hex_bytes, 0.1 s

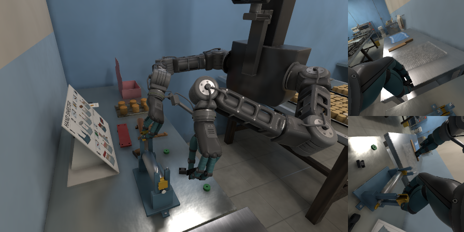R -96 402 593, -52 82 -23, 41 1 -91, 14, tips 14 31 124, 23 60 125, 5 61 125, -10 43 56. L 64 377 384, -26 96 -10, -38 0 92, 14, tips 15 -33 124, 24 -62 125, 6 -62 125, -10 -43 55. Base. Camera 588, 1 48 88, 100 -3 0

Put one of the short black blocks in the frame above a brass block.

80B7FF811800800800FF9800800800800800800800800800800800800800800800800800800FFF800800800800800800800800800800800800800800800
